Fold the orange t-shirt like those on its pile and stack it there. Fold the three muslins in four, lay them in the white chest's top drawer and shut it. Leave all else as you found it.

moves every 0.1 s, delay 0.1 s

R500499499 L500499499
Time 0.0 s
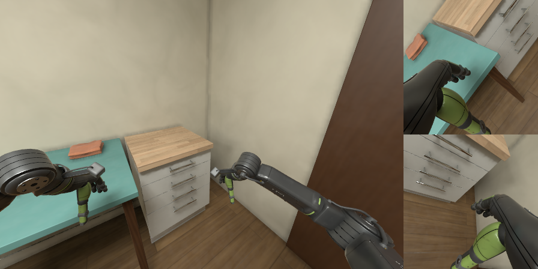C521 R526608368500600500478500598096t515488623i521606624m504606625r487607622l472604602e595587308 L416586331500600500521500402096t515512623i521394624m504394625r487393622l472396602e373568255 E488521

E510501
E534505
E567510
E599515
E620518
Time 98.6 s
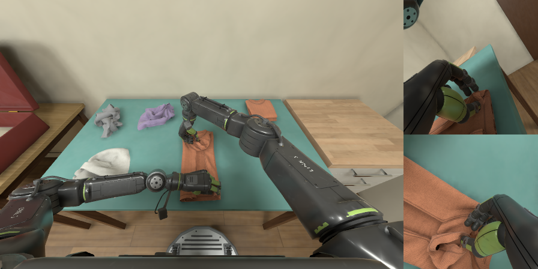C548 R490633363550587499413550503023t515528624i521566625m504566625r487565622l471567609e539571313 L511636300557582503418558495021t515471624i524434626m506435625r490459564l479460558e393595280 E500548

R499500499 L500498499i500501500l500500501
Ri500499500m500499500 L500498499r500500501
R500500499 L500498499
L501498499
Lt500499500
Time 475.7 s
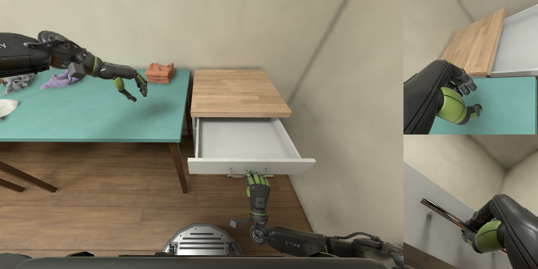C548 R552640321499514599500401514000t516541623i522549625m505546622r487547622l472553610e608611249 L440570366517598512420521443025t515473625i521433625m504433625r487433622l472431609e388516279 E500548

R502498492
R502498492
R503498492
R503498492
R502498492
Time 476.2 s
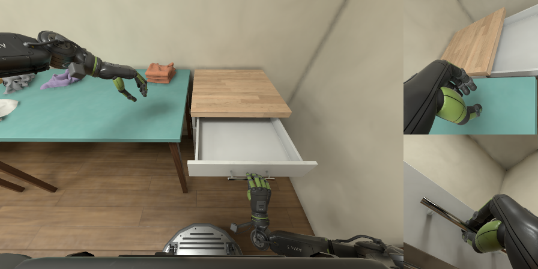C548 R552640318499514599500401514000t516541623i522549625m505546622r487547622l472553610e608611247 L440570366517598512420521443025t515473625i521433625m504433625r487433622l472431609e388516279 E500548

R502498492
R503498492
R502498492
R502498492
R503498492
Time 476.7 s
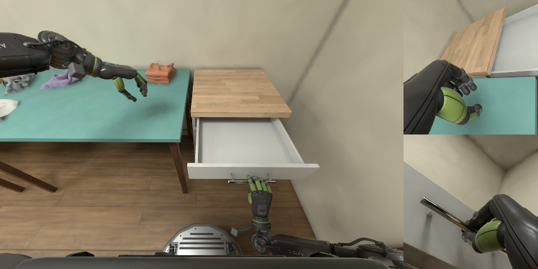C548 R552640315499514599500401514000t516541623i522549625m505546622r487547622l472553610e609611246 L440570366517598512420521443025t515473625i521433625m504433625r487433622l472431609e388516279 E500548

R503498492
R502498492
R502498493
R503498493
hold
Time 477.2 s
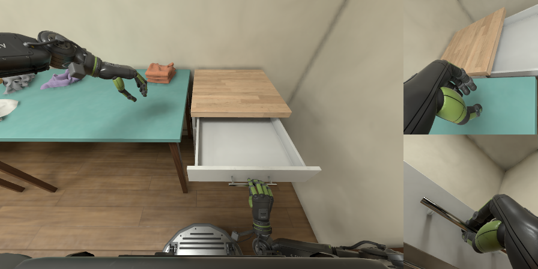C548 R552640312499514599500401514000t516541623i522549625m505546622r487547622l472553610e609611245 L440570366517598512420521443025t515473625i521433625m504433625r487433622l472431609e388516279 E500548

R502498496
hold
hold
R501499499
hold
R501499499
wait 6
R500499500t502519491i498488495m500498499l500498499
Rt500504498i500498499m500499500l500499500
Rt500497500i500503501m500502500r500502500l500502500
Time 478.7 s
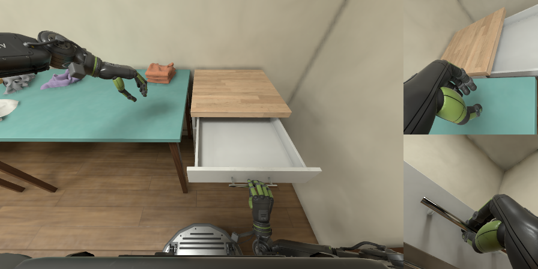C548 R551640311499514599500401514000t516541623i523549625m505546622r487547622l472553609e609611244 L440570366517598512420521443025t515473625i521433625m504433625r487433622l472431609e388516279 E500548

Rt499496500i499505501m500504500r500504500
Rt499493500i501508501m500507500r500510500l500507500
Rt499478501i500520500m500517502r500523500l500516500
R501500499t499483501i500524499m500521503r500519500l500518500
Rt500490501i498519497r501512499
